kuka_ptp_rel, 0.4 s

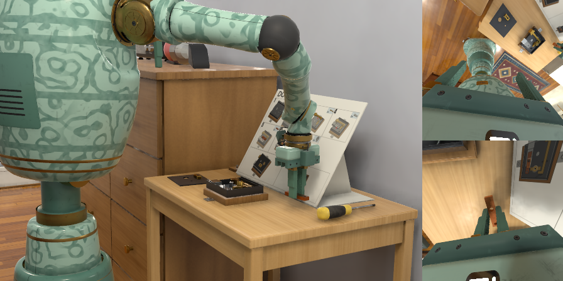R joints 16 86 -50 100 93 -61 -33, 302 -515 842, 1 0 -100, 92 -40 1, 16. L joints 81 10 -61 111 146 -140 144, 331 -19 1143, -12 -16 -98, -16 -97 18, 110. Torso joints 389. Base. Camera -1076 -1072 1237, 85 50 -18, 51 -86 1

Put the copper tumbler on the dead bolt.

R: PTP_REL {A1 1.32, A2 3.91, A3 1.91, A4 11.66, A5 -0.41, A6 -5.18, A7 13.31}
R: GRIP(0.0)
